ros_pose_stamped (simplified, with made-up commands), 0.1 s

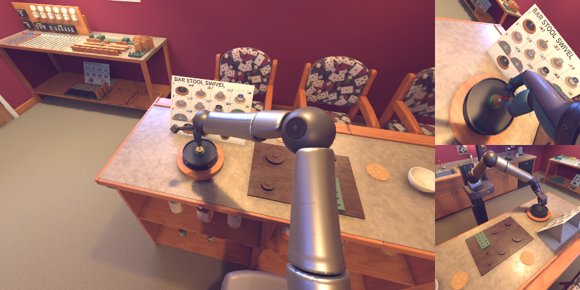R 606 389 130, -1 1 -100, 91 41 0, 10, tips 15 33 124, 24 57 125, 7 60 125, -10 43 56, -22 42 51. Base. Camera 21 174 773, 67 15 -73, 22 -98 0
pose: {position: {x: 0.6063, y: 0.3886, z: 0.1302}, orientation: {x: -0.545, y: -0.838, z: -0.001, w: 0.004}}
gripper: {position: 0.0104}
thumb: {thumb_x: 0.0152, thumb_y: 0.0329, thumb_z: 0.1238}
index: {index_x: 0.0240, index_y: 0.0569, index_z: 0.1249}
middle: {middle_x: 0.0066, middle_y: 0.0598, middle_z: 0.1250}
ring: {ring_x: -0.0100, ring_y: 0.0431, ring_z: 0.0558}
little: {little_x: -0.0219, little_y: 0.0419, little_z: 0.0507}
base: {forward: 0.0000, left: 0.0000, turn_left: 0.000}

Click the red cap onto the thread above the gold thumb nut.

pose: {position: {x: 0.6063, y: 0.3915, z: 0.1171}, orientation: {x: -0.542, y: -0.841, z: -0.003, w: 0.001}}
gripper: {position: 0.0000}
thumb: {thumb_x: 0.0147, thumb_y: 0.0400, thumb_z: 0.1218}
index: {index_x: 0.0226, index_y: 0.0536, index_z: 0.1238}
middle: {middle_x: 0.0055, middle_y: 0.0541, middle_z: 0.1223}
ring: {ring_x: -0.0102, ring_y: 0.0434, ring_z: 0.0557}
little: {little_x: -0.0215, little_y: 0.0419, little_z: 0.0506}
base: {forward: 0.0000, left: -0.0002, turn_left: 0.000}
